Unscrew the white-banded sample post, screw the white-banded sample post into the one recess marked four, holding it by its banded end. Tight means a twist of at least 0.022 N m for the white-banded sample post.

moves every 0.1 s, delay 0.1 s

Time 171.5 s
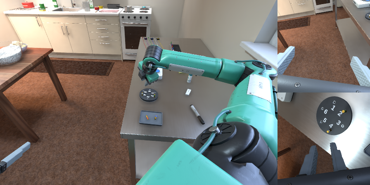C539 R509610407489588545550544426025e603569354 L405591309511539591592530476110e390639198

R500499499500500500500
hold
hold
hold
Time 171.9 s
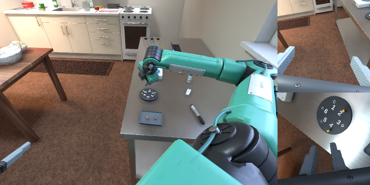C539 R509610406489588545550545426025e604568353 L405591309511539591592530476110e390639198

hold
hold
hold
hold
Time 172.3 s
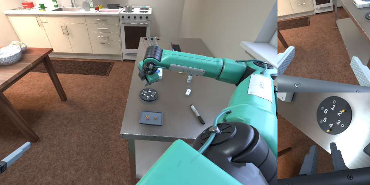C539 R509610406489588545550544426025e604569353 L405591309511539591592530476110e390639198

hold
hold
hold
hold
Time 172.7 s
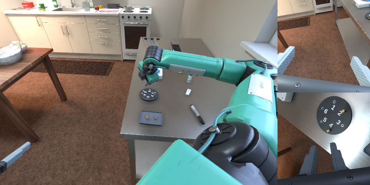C539 R509610406489588545550544426025e604569353 L405591309511539591592530476110e390639198

done
